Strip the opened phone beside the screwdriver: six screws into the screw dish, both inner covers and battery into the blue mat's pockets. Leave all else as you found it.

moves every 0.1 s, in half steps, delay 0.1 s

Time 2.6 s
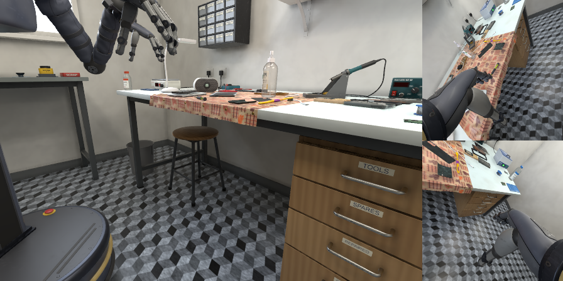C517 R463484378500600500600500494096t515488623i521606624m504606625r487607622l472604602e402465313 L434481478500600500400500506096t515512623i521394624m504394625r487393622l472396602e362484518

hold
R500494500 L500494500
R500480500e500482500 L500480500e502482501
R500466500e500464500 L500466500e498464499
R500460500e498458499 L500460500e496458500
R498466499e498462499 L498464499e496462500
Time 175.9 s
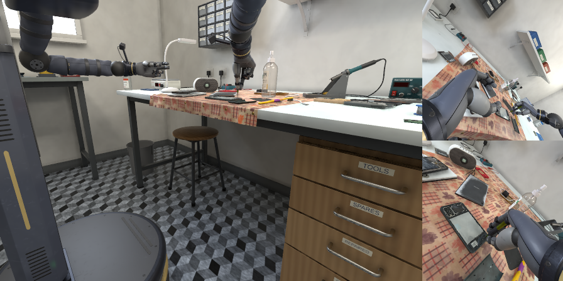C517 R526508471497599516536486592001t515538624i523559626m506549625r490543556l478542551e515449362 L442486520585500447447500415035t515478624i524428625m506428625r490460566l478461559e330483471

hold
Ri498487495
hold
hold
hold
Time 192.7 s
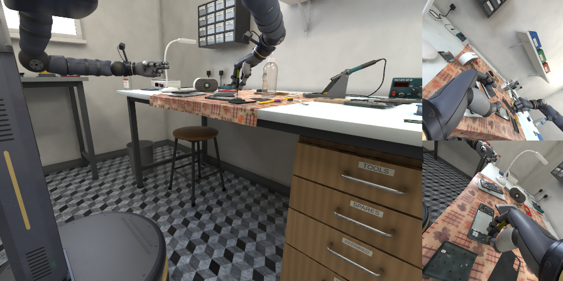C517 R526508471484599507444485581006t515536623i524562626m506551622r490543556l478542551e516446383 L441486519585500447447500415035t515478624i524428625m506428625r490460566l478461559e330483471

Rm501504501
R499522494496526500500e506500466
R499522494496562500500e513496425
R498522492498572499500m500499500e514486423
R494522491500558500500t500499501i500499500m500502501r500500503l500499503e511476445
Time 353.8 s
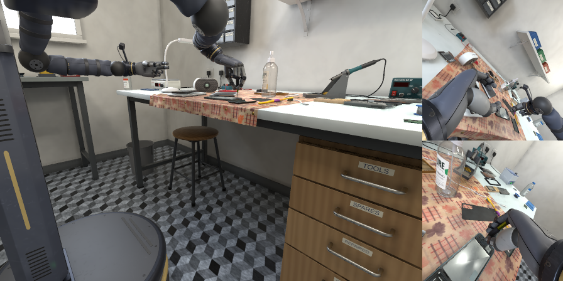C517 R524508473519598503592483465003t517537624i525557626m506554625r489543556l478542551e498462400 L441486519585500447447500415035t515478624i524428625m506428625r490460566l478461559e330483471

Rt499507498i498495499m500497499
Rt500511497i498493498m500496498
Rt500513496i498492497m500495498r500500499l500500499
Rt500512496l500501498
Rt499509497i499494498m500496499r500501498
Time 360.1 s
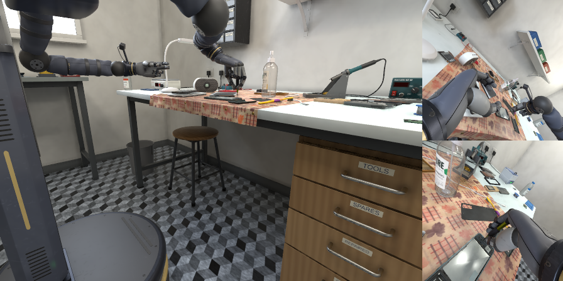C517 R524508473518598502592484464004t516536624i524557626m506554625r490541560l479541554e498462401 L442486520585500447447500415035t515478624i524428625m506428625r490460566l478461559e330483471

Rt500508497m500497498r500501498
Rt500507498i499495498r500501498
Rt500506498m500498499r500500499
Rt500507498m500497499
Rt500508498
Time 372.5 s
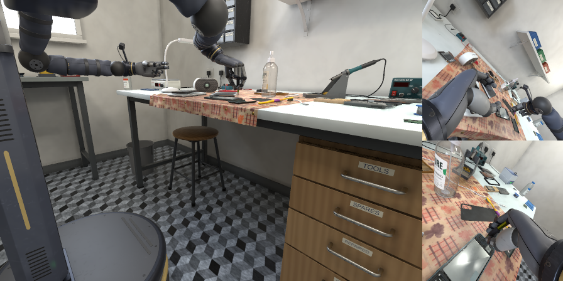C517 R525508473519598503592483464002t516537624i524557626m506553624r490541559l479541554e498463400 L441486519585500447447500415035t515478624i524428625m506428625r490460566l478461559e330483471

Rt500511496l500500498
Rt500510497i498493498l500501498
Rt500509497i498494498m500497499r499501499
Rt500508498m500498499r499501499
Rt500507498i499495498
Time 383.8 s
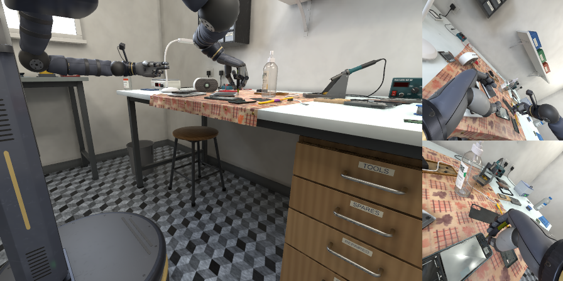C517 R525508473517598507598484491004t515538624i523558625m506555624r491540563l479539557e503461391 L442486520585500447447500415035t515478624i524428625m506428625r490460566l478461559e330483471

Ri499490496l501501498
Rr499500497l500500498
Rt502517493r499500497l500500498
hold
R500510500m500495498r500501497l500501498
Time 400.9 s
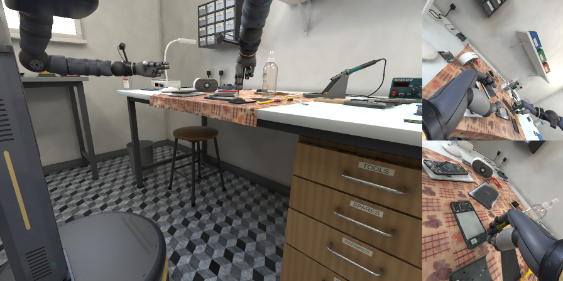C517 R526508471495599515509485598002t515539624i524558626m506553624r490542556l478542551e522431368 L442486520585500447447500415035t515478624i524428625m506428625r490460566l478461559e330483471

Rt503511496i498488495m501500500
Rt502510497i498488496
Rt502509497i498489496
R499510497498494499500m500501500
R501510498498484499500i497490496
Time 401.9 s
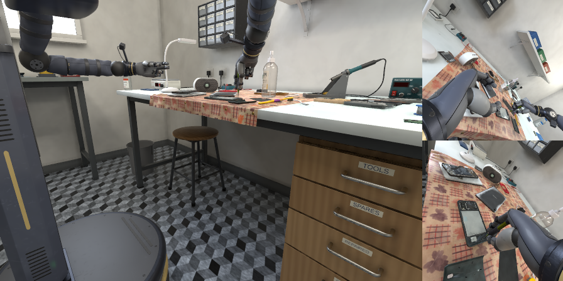C517 R527508471493599513490486599002t515539624i524559626m506554624r490542556l478542551e521435369 L442486520585500447447500415035t515478624i524428625m506428625r490460566l478461559e330483471

Rt503514495i498486495m500498500
Rt502511496i498488495m501500500
Rt502509497i498489496m500501500
Rt502507498i498491497m500501500
Rt502505498i498492497
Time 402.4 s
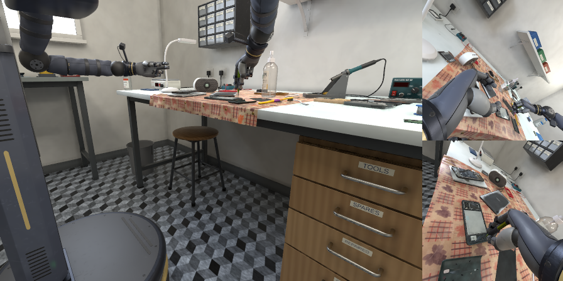C517 R527508471492599513482485597002t515539624i524558626m506554625r490542556l478542551e520437370 L442486520585500447447500415035t515478624i524428625m506428625r490460566l478461559e330483471

hold
hold
Rt502507498i497490496
Rt502512496i497488495m500498499
Rt503514495i497487495m500497499
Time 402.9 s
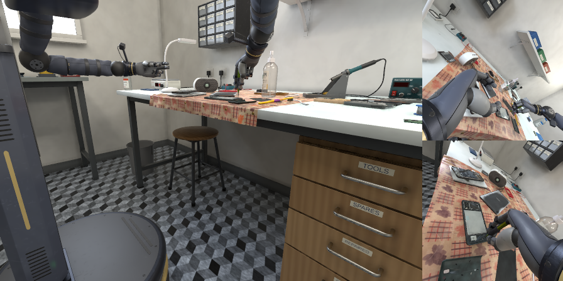C517 R527508471492599513482485597002t515539624i524558625m506554624r490542556l478542551e520437370 L442486520585500447447500415035t515478624i524428625m506428625r490460566l478461559e330483471

hold
Ri497486495
hold
R499510497499498502500t503512496i497487495m500499500
R499510497497488501500i497489496
R501510498498480499500t503511497
R501510498498476499500t503510497m501500500
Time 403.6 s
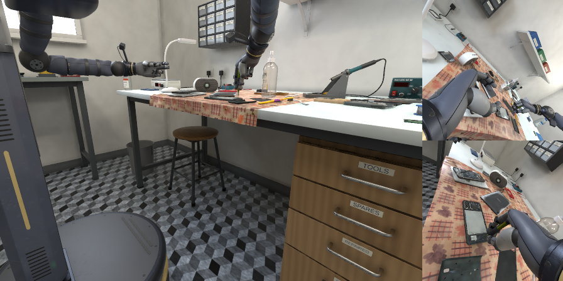C517 R527508471491599513478485597002t515539624i524558626m506553625r490542556l478542551e520438370 L442486520585500447447500415035t515478624i524428625m506428625r490460566l478461559e330483471

R501510498497474501500t502509497i498490496
R500510500499476502500t502507498i498491497m500501501
R500510500500478500500t501506498i499492497m500502500
R499510497498484499500t501505498
Re501498513
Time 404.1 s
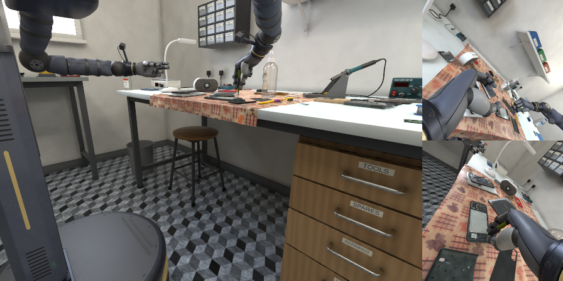C517 R527508471489599511458485589002t515539624i524559626m506553625r490542556l478542551e518441376 L442486520585500447447500415035t515478624i524428625m506428625r490460566l478461559e330483471

R500510500t502506498i498490496m500500501
Rt503511497i497488496m500498500
Rt503515495i497487495m500496499
R499510497
Rt503513496i497488496m500498499
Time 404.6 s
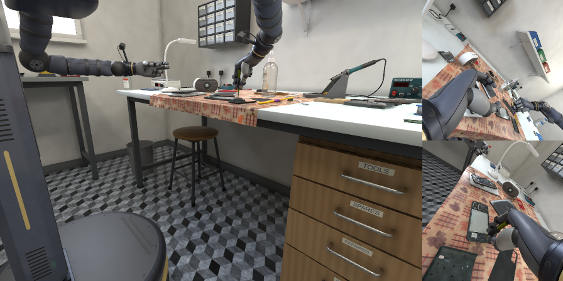C517 R527508472488599510456485588002t515539624i525558626m506553625r490542556l478542551e518441377 L442486520585500447447500415035t515478624i524428625m506428625r490460566l478461559e330483471

Rt502509497i497490496m500499500
Rt502507498i497491497m500501500
Rt502505498i498492497
Rt502504499i498493498
Ri498494498r500500501
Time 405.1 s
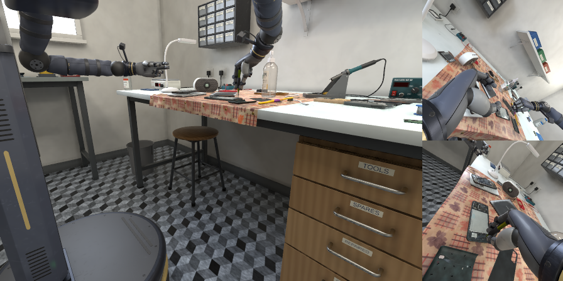C517 R527508472489599510456485588002t515539624i524558626m506554624r490542556l478542551e519441377 L442486520585500447447500415035t515478624i524428625m506428625r490460566l478461559e330483471

Rt502507498i498491497
Ri498491497
Rt502506498i498493498
Rt501502499i499498499
Rt500499500i500501500
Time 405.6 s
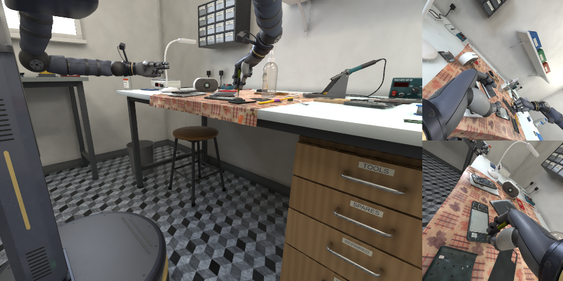C517 R527508472489599510456485588003t515539624i524558626m506554624r490542557l478542551e519441377 L442486520585500447447500415035t515478624i524428625m506428625r490460566l478461559e330483471

Rt500498500i500502500m500502500
Rt500496500i500503500m500504500
Rt500495500i500504500m500505500
Ri499503500m500507501r500499502l500500502
Rt500497500i499500499m500507501r500497504l501498505
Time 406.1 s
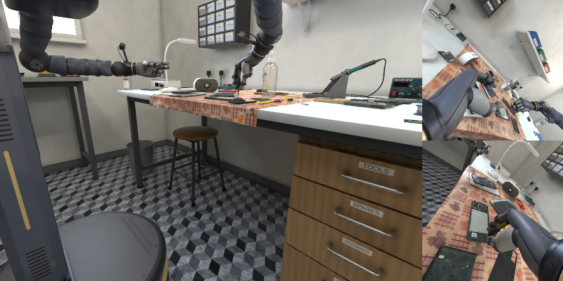C517 R527508472489599510456486588010t515535624i525562626m506557624r490542557l478542551e519441377 L442486520585500447447500415035t515478624i524428625m506428625r490460566l478461559e330483471

R499510497499502502500m500504501r500498506l500499503
R499510497497524501500m500501500r500500504l501498505
R497512498497548498500r500500502l500499504
R494512494498558499500r500500502
R494510494500550500500r500500502e513460475
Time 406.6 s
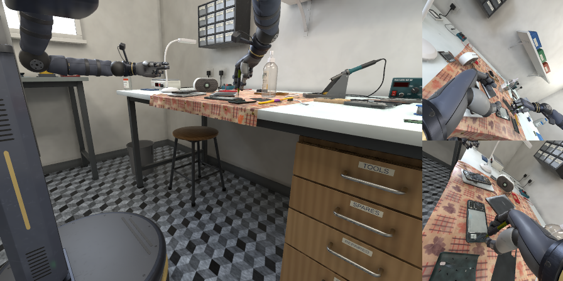C517 R527508472491599511472487595016t515532624i524562625m506563625r490540563l479539557e520439373 L442486520585500447447500415035t515478624i524428625m506428625r490460566l478461559e330483471

R495512497500536500500r500500502e514452497
R496512500500528500500r500500502l501500501e511454512
R498512496497528501500e508462510
R496512495497526501500e502494501
R495512497499526502500e495526482
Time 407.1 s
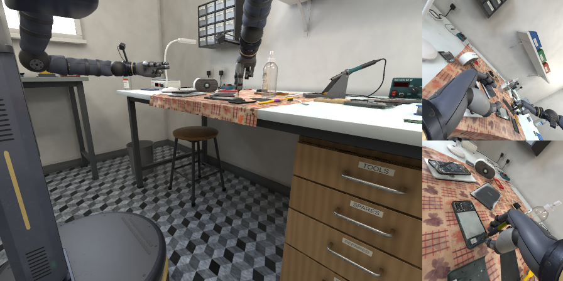C517 R526508471496599514508486599016t515532624i524563625m506563625r490540566l479539560e523427371 L442486520585500447447500415035t515478624i524428625m506428625r490460566l478461559e330483471

R498512496499532502500e487554475
R498512496497544501500e482568476
R497512498498554499500e478568486
R498512499498562499500e477562502
R497512501500574500500e475562524
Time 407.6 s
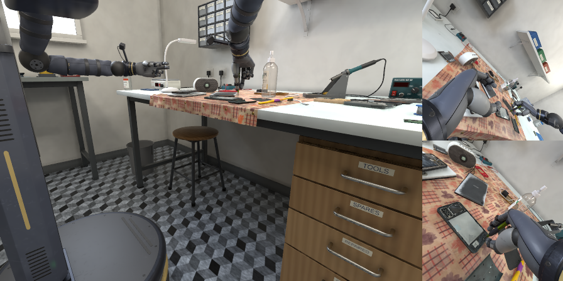C517 R525508471501599515542486590016t515532624i524563625m506563625r490540566l479539560e520439366 L442486519585500447447500415035t515478624i524428625m506428625r490460566l478461559e330483471

R496512502500586500500e472562546
R496512502500592500500e467556569
R495510504497594501500e463550588
R495510504497594501500e456544598
R495510504497588501500e453534596
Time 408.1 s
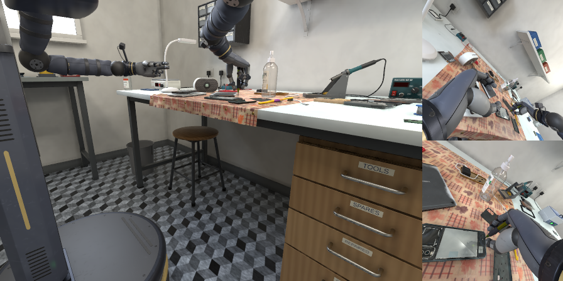C517 R525508472511599511594486533016t515532624i524563625m506563625r490540566l479539560e512453379 L442486520585500447447500415035t515478624i524428625m506428625r490460566l478461559e330483471

R496510502498554499500e467520562
R497510501498520499500
hold
hold
hold
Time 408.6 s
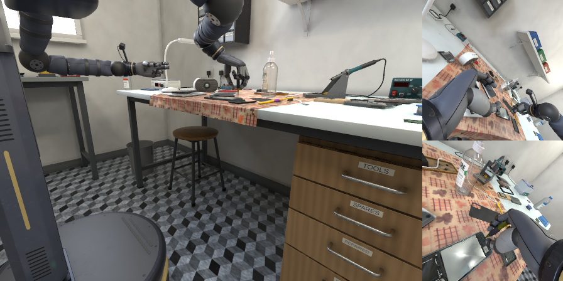C517 R525508472515599505599486491016t515532624i524563625m506563625r490540566l479539560e506458392 L442486520585500447447500415035t515478624i524428625m506428625r490460566l478461559e330483471

hold
hold
hold
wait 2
Rt500503500i500496500m500496500
hold
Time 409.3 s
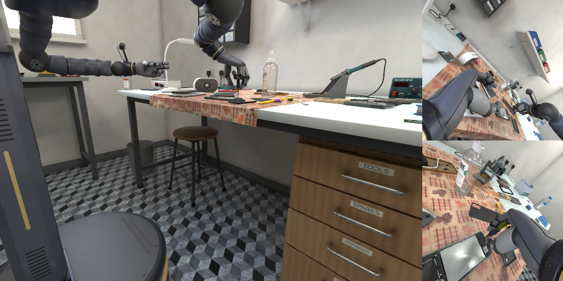C517 R525508472515599505599486491016t515532624i524563625m506563625r490540566l479539560e506458392 L442486520585500447447500415035t515478624i524428625m506428625r490460566l478461559e330483471

Rt500503500i500496500m500496500
Rt500503500i500501500m500496500
Rt500503500
Rt501500500i500498500m501500500
Rt501506498i499494499m500498498r500500499l500500499
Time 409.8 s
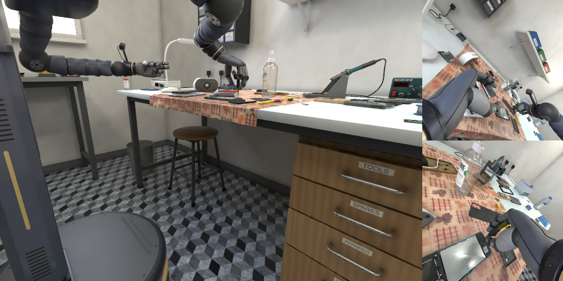C517 R525508472515599505599486491008t515536624i524561625m506558625r490540566l479539560e506458392 L442486520585500447447500415035t515478624i524428625m506428625r490460566l478461559e330483471

Rt501513495i499491497m500494496r500500497l500500497
Rt502517493i498490496m499492496
Rt502515494r500500497
Ri498490497r500500497l501500498
Rt502515494l501501498
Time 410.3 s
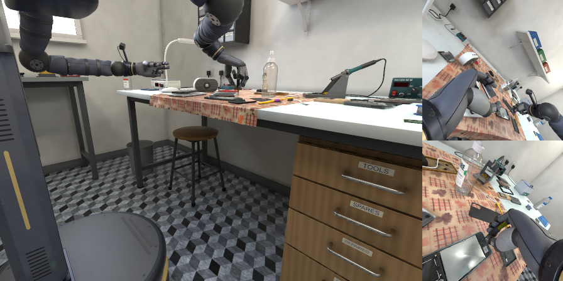C517 R525508472515599505599486491003t515539623i524559625m506554623r491540563l479539557e506458392 L442486520585500447447500415035t515478624i524428625m506428625r490460566l478461559e330483471

Ri498489496m500496499r500500497l501501498
Rr500500497l500500498
hold
Rt502516494i498489496r499501498l500500498
hold
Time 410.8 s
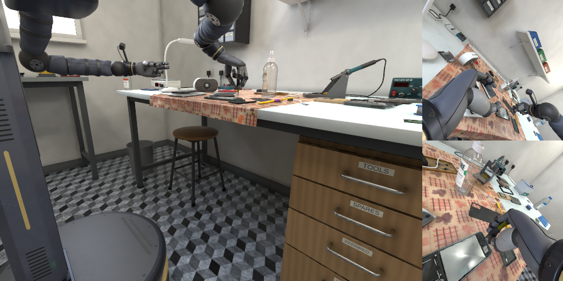C517 R525508472515599505599486491002t515539623i524558625m505553624r491540559l479540554e506458392 L442486520585500447447500415035t515478624i524428625m506428625r490460566l478461559e330483471

hold
Ri497489496r500501499l500501499
hold
hold
R501510498499494502500i497488496r500501499l500501499
